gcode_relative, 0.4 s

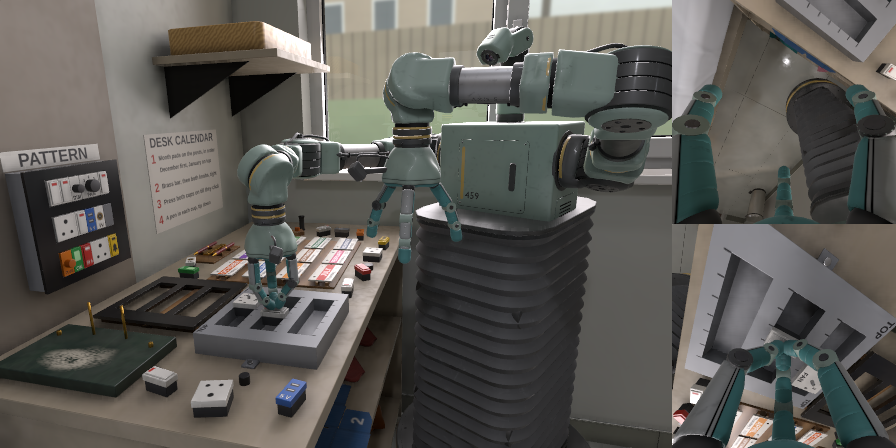R 613 -157 68, 0 0 -100, 49 -87 0, 0, tips 0 -8 147, 6 3 148, -6 3 147. L 488 56 199, 0 0 -100, 0 -100 0, 142, tips 0 82 147, 71 -41 147, -71 -41 147. Base. Camera 1047 459 398, -68 -70 -24, -71 70 -3

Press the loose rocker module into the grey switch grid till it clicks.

T1 G91 G1 X0.9 Y0.1 Z-1.6 A0.0 B-0.1 C0.0 S62.8
T1 M100 (thumb) 0.0 34.5 -34.0
T1 M100 (index) -37.4 -21.6 -54.2
T1 M100 (middle) 38.7 -22.0 -54.2
T2 G91 G1 X0.1 Y0.3 Z-0.1
